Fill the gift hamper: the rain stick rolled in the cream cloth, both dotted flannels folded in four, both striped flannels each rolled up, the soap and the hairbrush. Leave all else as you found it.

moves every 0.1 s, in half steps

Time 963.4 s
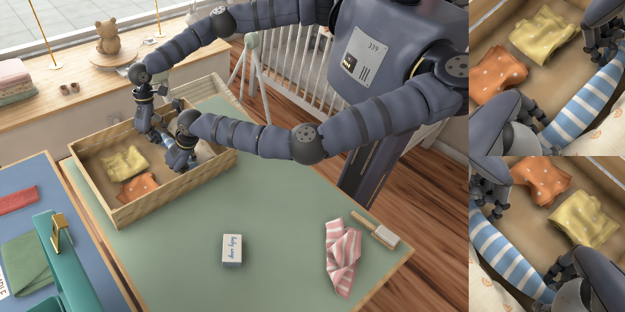C547 R441696453543587524453544424016t515525624i515569625m506544574r490540566l478540559e491618504 L466696423533587537584455531016t515475624i515431625m507457574r490460565l479461560e542628377

hold
hold
R500500500
Rt500495500i500505500 Lt500505500i500495500
R500498500t500493500i500507500 L500498500t500507500i500493500
R498496500500500502500 L498496500500500502500
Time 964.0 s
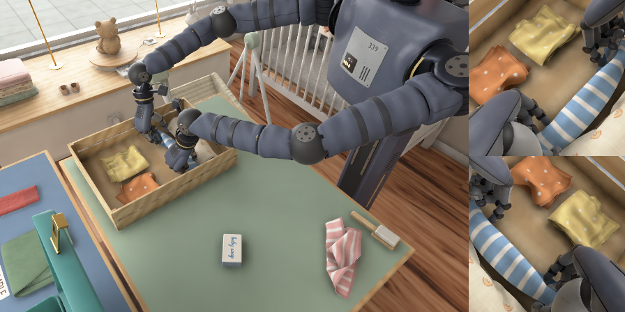C547 R441695453543587524453544424022t515521624i515573625m506544574r490540566l479540559e491618504 L466696423532587537584455531022t515479624i515427625m507456575r490460566l479461560e542627377

R498494500497500504500 L498494498
R498494498 L498494498499500504500
R498492498497498504500 L496490497497500504500
R497490495497498504500 L496488497497500504500
R496488497495500503500 L496488497497500506500
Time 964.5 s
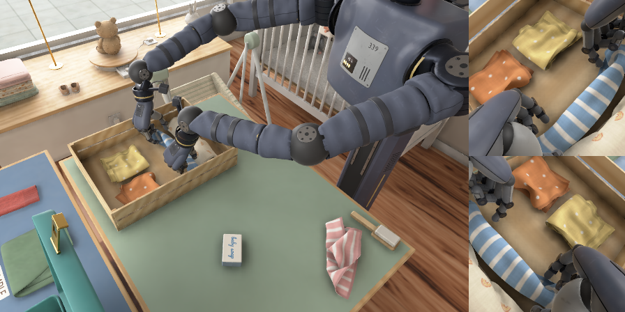C547 R440694453541589522452541423026t515518624i515576625m506544574r490540566l479540559e491617506 L465693422530589536585458532026t515482624i515425625m507456575r490460566l479461560e542627376

R498488498495500503500 L496488497497500506500
R498486500497500506500 L496486497495500505500
R496486497497500506500e500488512 L498486498495500505500
R496484497495500505500e498486512 L498484498495500505500
R497482495495500505500 L497482495495500505500
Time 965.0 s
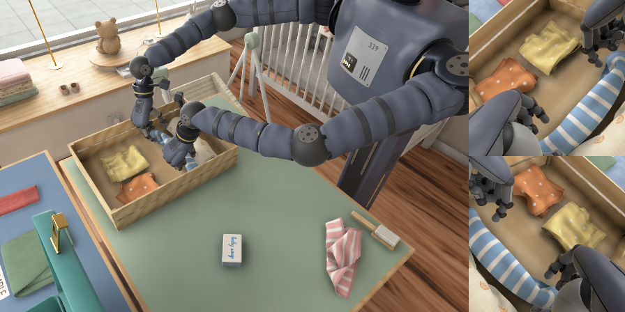C547 R439691452537591519451537421027t515518624i515576625m506544574r490540566l479540559e491614509 L464690422526591532587464533026t515482624i515425625m507456575r490460566l479461560e542625373

R496480497495500507500 L497480495497498506500
R498478498495500507500 L496478497495500507500
R498474500495500507500 L498474498495500507500
R498470498493500507500 L498470500493500507500
R498468498492500509500 L498468498493500507500
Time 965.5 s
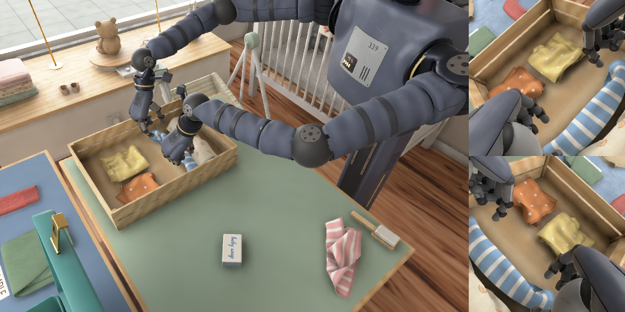C547 R438685451531594515449530420027t515518624i515576625m506544574r490540566l479540559e492611515 L463685420520594528589470535026t515482624i515425625m507456575r490460566l479461560e542622370

R498468498492500509500 L500468500494500509500
R500474500495500507500 L500474498495500507500
R500480500 L500482498495500503500
R500490500498500502500 L500490498498500502500
hold
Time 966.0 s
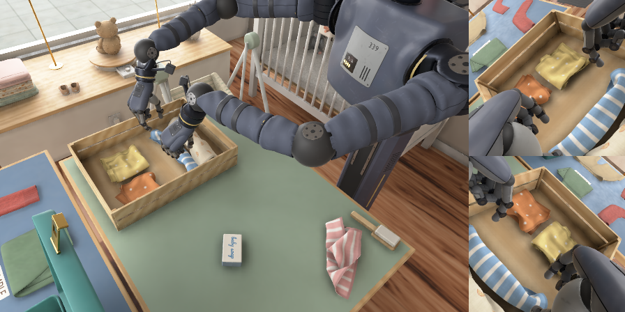C547 R437678451526596510447523418027t515518624i515576625m506544574r490540566l479540559e493609520 L462678420515596523590477537026t515482624i515425625m507456575r490460566l479461560e542619368

R500500500 L500500500
hold
hold
R500492500e498488500 L500494500e498486498
R500480500e498476500 L500482500e498474498
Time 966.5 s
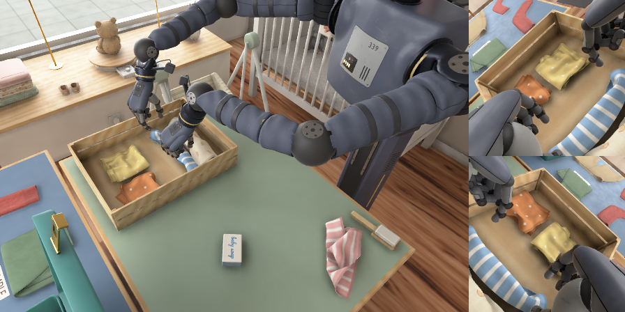C547 R437677451526596509447522418027t515518624i515576625m506544574r490540566l479540559e492608520 L462677420515596523590478537026t515482624i515425625m507456575r490460566l479461560e542618368

R500466500e500468500 L500466500e500466498
R502456498e500462500 L502454500e500462498
R502456500e500460502 L502454500e500460498
R502460500e500462502 L500458500e500462498
R500464500e500466500 L500464500e500466500
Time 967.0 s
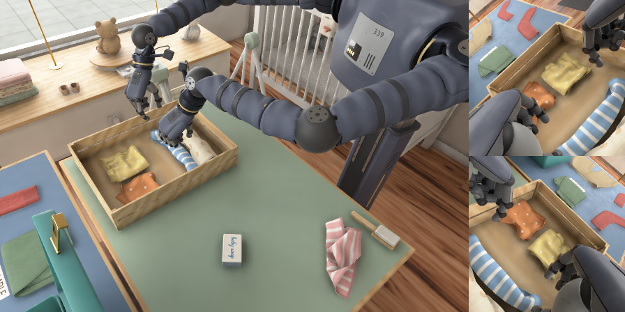C547 R437666451526596509447522418027t515518624i515576625m506544574r490540566l479540559e492599520 L462666420514596523590478537026t515482624i515425625m507456575r490460566l479461560e541608368

R500466500e500466500 L500466500e502466500
R500462500e500462498 L500464500e502462500
R500458498e500458498 L500460500e500458500
R500462498e500460500 L502462500e500460500
R500462500e500462500 L500460500e500462498
